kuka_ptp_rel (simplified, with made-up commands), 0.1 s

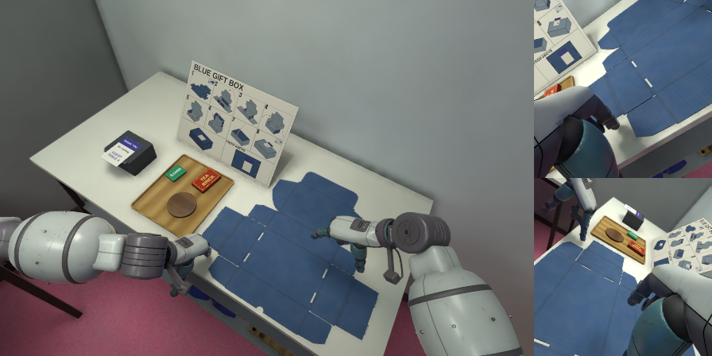R joints 63 42 -58 93 89 -68 -47, 669 -119 131, 0 1 -100, 10 100 1, 85, tips 22 -14 152, 22 129 153, 8 54 93. L joints 31 56 -53 134 22 -83 67, 435 191 44, -16 0 -99, -99 -4 16, 83, tips 21 14 152, 22 -125 154, 8 -55 93. Torso joints 552. Camera 264 -98 883, 53 28 -80, 54 -84 7

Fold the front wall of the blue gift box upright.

R: PTP_REL {A1 -0.10, A2 -0.05, A3 -0.05, A4 -0.13, A5 0.02, A6 0.03, A7 -0.08}
L: PTP_REL {A1 0.39, A2 0.18, A3 -0.87, A4 -0.29, A5 -0.11, A6 0.45, A7 0.41}
L: GRIP(83.6)
